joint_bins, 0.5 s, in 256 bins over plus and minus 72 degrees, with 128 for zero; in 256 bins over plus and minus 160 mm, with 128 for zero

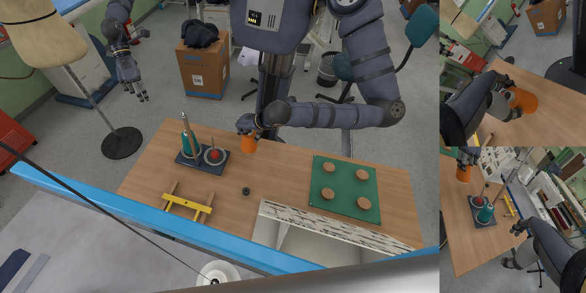R joints 106 82 -121 111 109 -43 -38, 450 -329 262, 0 0 -100, 58 82 0, 62, tips 15 8 125, 24 85 126, 6 85 126, -10 40 66, -21 39 60. L joints 27 43 -52 117 75 -72 -50, 342 90 145, 0 -1 -100, 23 97 -1, 45, tips 15 -16 124, 24 -75 125, 6 -75 126, -10 -40 59, -21 -40 53. Torso joints 802. Base. Camera 804 303 758, -47 -37 -80, -55 83 -6

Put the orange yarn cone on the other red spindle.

128 128 128 129 127 128 129 166 128 128 128 128 128 128 128 128 128 128 128 128 128 128 128 166 95 123 102 150 94 115 80 128 128 128 128 128 128 128 128 128 127 127 127 128 127 127 128 128 128 128
